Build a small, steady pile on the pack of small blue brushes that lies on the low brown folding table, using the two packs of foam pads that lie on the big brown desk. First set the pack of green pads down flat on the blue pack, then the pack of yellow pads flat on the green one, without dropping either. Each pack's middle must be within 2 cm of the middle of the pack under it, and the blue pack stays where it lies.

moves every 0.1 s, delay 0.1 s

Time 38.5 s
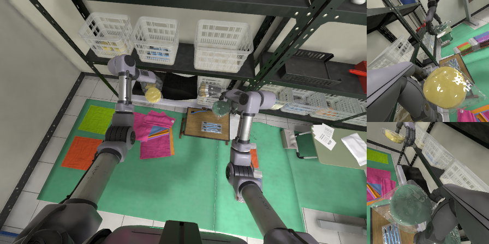C569 R561653338498600502448497585072t516500624i524587625m505588626r486584622l464583609e558639247 L454651363503600501404503473074t515502624i524413625m505413625r486417622l464417609e437617281

R500521500e500521500 L500522500e500521500
R500520500e500521500 L500520500e500521500
R500520500e500521501 L500520500e500521500
R500521500e500521500 L500521500e500521500
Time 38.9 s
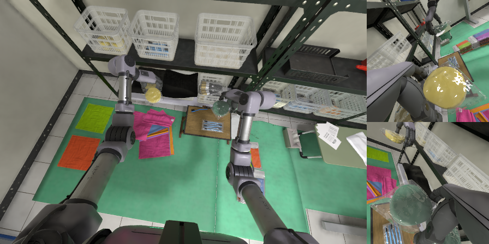C569 R561653338498600502448497585072t516500624i524587625m505588626r486584622l464583609e558639247 L454651363503600501404503473074t515502624i524413625m505413625r486417622l464417609e437617281

R500521500e500520500 L500521500e500521500
R500520500e500520500 L500520500e500520500
R500520500e500520500 L500520500e500520500
R500520500e500520500 L500520500e500520500
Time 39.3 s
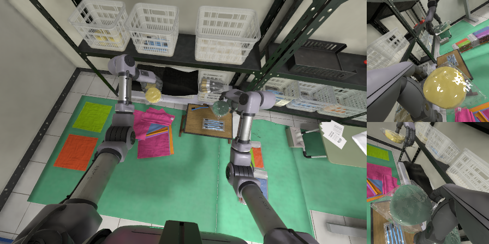C569 R561653338498600502448498585072t516500624i524587625m505588626r486583622l464583609e558639247 L454651363503600501404503473074t515502624i524413625m505413625r486417622l464417609e437617281

R500520500e500521500 L500520500e500521500
R500520500e500521501 L500520500e500521500
R500517500e500520502 L500518500e500520501
R500514500e500519502 L500514500e500519501
